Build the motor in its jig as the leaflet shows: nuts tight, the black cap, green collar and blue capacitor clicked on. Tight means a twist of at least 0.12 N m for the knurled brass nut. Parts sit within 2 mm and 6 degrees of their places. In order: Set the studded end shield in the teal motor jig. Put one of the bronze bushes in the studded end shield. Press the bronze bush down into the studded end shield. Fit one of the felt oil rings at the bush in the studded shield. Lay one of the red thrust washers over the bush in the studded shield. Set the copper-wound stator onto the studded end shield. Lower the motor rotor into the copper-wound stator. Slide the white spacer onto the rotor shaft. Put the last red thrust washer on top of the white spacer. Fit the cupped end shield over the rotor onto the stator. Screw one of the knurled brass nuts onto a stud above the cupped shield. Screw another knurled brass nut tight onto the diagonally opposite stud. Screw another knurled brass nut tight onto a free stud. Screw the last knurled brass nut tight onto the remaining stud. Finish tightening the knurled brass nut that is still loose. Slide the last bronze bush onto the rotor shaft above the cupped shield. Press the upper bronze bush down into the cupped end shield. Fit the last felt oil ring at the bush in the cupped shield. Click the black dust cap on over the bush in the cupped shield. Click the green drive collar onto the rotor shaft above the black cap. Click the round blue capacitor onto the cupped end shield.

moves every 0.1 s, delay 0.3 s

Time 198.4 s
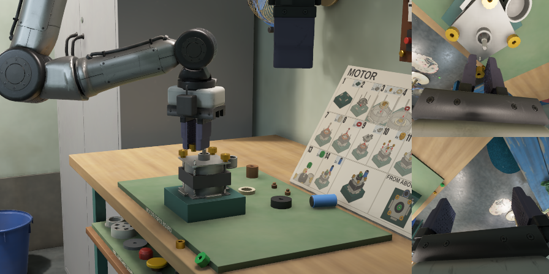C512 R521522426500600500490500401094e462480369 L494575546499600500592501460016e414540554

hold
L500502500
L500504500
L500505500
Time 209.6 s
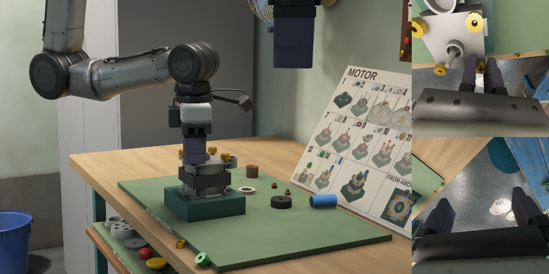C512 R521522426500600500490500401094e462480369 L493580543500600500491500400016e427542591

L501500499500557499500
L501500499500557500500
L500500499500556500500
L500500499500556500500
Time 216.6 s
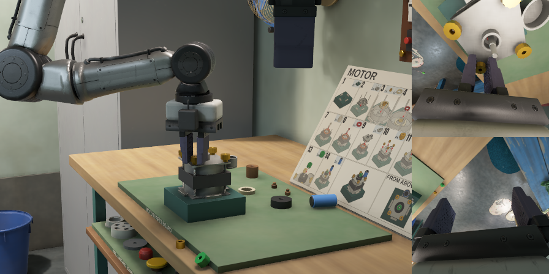C512 R521522426500600500490500401094e462480369 L493580543501600500594499466017e413541558

L500500500501553500500
L500500500501553500500
L500500500501554500500
L500500500500553500500
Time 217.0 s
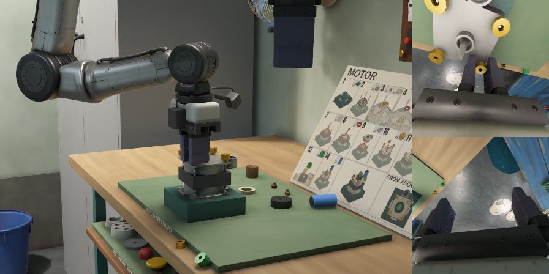C512 R521522426500600500490500401094e462480369 L493580543501600500535499406017e423543585

L500500500500553500500
L500500500501553500500
L500500500501553500500
L500500500501554500500
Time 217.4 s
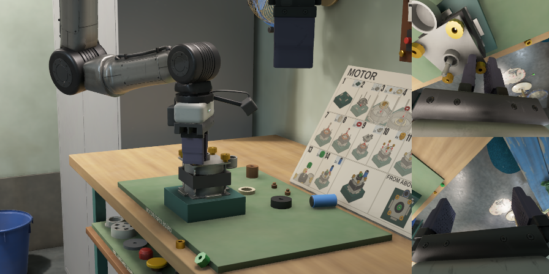C512 R521522426500600500490500401094e462480369 L493580543501600499459500409017e436540602

L500500500500554500500
L500500500500553500500
L500500500500553499500
L500500500500553499500
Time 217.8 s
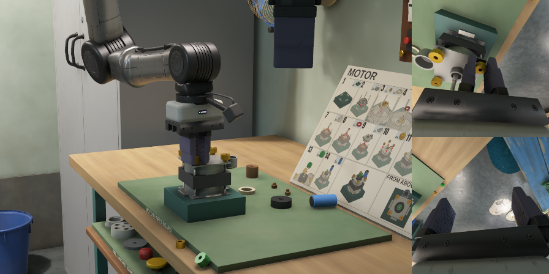C512 R521522426500600500490500401094e462480369 L493580543500600500406500465017e451534613

L500500500500553499500
L500500500501554500500
L500500500501554499500
L500500500500553499500
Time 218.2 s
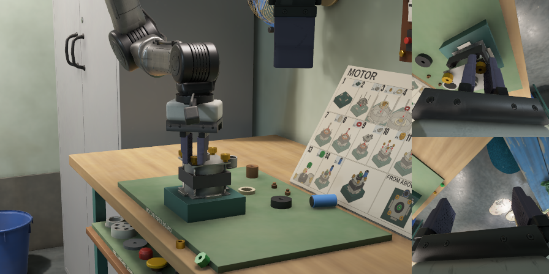C512 R521522426500600500490500401094e462480369 L493580543500600499408500540017e464527620

L500500500500553500500
L500500500500553500500
L500500500500554500500e521488501
L500500500500554500500
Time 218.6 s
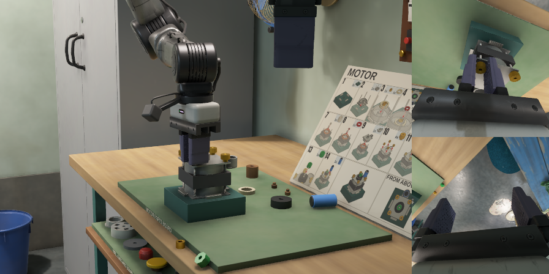C512 R521522426500600500490500401094e462480369 L493580543501600500455500589017e473523622

L500501500500553500500
L500501500500554500500
L500500500500554499500
L500501500501553499500
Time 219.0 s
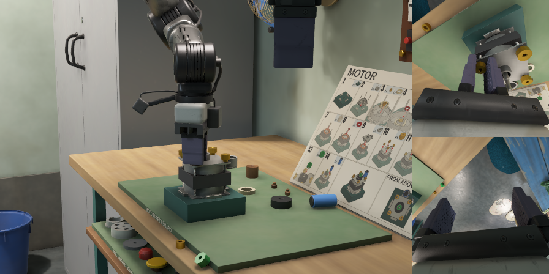C512 R521522426500600500490500401094e462480369 L493580543500600500531500595017e482517623

L500501500501550500500
L500501500500532500500
L500501500500512500500
hold
